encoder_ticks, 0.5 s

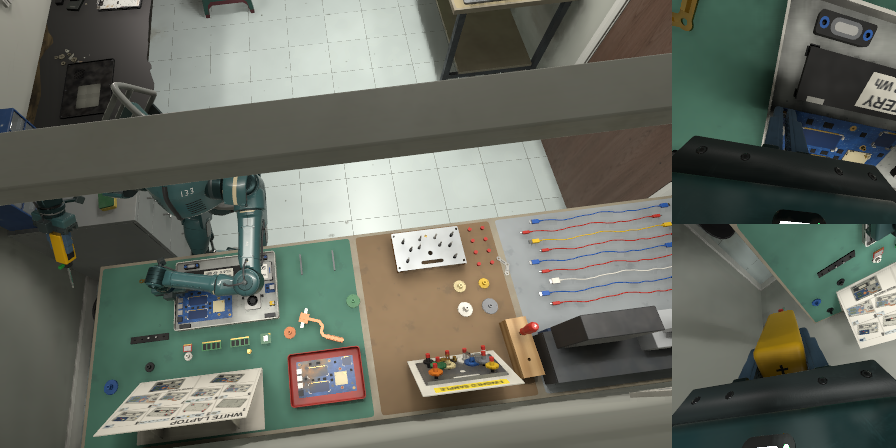R joints 116 76 -67 139 97 -105 70, 336 -289 350, 58 -8 -81, 14 99 0, 42. L joints 72 12 -89 102 -108 90 -76, 366 -27 29, 0 -1 -100, -26 97 -1, 5. Torso joints 381. Base. Camera 658 643 1529, -39 -9 -92, -14 99 -3
3372,2915,1286,3630,3155,853,2839,42,2864,2187,1035,3205,815,3075,1184,5,381,0,0,2048

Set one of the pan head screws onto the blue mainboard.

3373,2914,1288,3630,3156,851,2840,32,2868,2186,1038,3205,824,3082,1184,14,381,0,0,2048
